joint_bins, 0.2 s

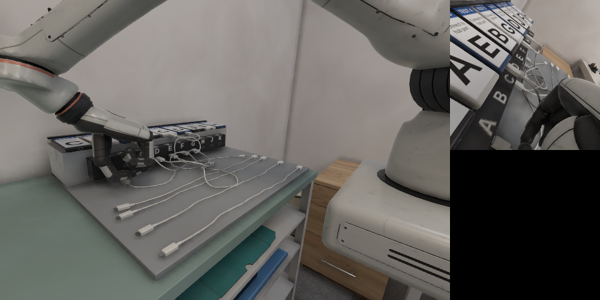R joints -37 56 67 -66 110 105, 609 252 31, -2 -12 -99, -7 -99 12, 0, tips 25 57 154, 27 76 155, 9 62 99, -14 58 89, -30 57 80. Torso joints 507. Base. Camera 122 486 254, 62 -74 -27, -76 -65 5

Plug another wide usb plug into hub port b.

128 125 129 127 130 127 0 128 130 129 128 126 129 128 128 130 128 128 130 128 128 130 128 128 128 128
